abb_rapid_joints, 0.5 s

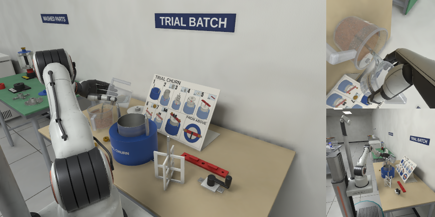R joints -66 52 69 -97 74 -1, 579 547 163, 69 -67 -28, 60 74 -30, 105, tips 22 1 179, 30 125 178, 6 129 179, -18 122 173, -39 124 155. Torso joints 458. Base. Camera -113 -390 641, 69 58 -44, 63 -78 -3
MoveAbsJ [-66.3,51.5,69.1,-97.5,74.1,-1.5], vmax, fine, tool0;
g_MoveTo 104.8;
Set_thumb [22.2,0.6,178.9];
Set_index [29.9,124.8,178.1];
Set_middle [5.7,128.5,178.7];
Set_ring [-18.2,122.4,172.8];
Set_little [-39.5,123.9,155.4];
Set_torso [458.1];
Set_base [0.0,0.0,0.0];

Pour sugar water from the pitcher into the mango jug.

MoveAbsJ [-67.2,53.5,67.7,-101.4,77.9,-3.4], vmax, fine, tool0;
g_MoveTo 89.8;
Set_thumb [20.4,20.5,181.0];
Set_index [29.0,104.2,177.1];
Set_middle [6.2,116.5,177.2];
Set_ring [-17.1,116.5,172.3];
Set_base [-0.1,-0.1,0.0];
